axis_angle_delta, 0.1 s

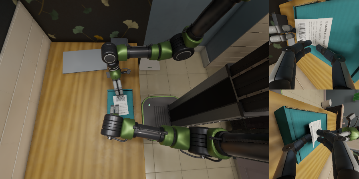R 450 -52 966, -18 80 -57, -1 57 82, 13, tips 0 -16 146, 12 15 146, -12 15 147. L 477 39 952, 1 -67 -74, 0 74 -67, 11, tips 0 13 145, 12 -15 146, -12 -15 147. Base. Camera 429 175 1675, -8 -33 -94, -100 5 7

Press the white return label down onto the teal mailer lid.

right position: 0.1 -0.7 -0.1; rotation: -0.31 0.95 -0.07 0.1; gripper: 1.4; thumb: 0.0 0.0 0.0; index: 0.0 0.0 0.0; middle: 0.0 0.0 0.0
left position: -0.2 0.1 -0.6; rotation: 0.11 0.99 -0.06 0.4; gripper: 3.5; thumb: 0.0 2.4 0.5; index: 0.0 0.0 0.0; middle: 0.0 0.1 -0.1
base: 0.0 0.0 0.0
